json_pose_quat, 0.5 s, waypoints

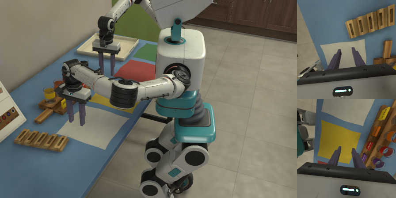R 397 -58 150, 0 0 -100, 99 -15 0, 44. L 463 288 92, 1 0 -100, 96 -29 1, 44. Base. Camera 92 1388 961, 5 -83 -55, -100 -9 4
{"right": {"position": [0.397, -0.058, 0.150], "rotation": [0.001, 0.758, 0.653, -0.002], "gripper": 0.044}, "left": {"position": [0.463, 0.288, 0.092], "rotation": [0.002, 0.803, 0.596, 0.002], "gripper": 0.044}, "base": [0.000, 0.000, 0.000]}

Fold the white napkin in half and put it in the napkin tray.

{"right": {"position": [0.388, 0.092, 0.084], "rotation": [0.002, 0.797, 0.604, 0.000]}, "left": {"position": [0.444, 0.292, 0.045], "rotation": [0.001, 0.803, 0.596, 0.000]}}
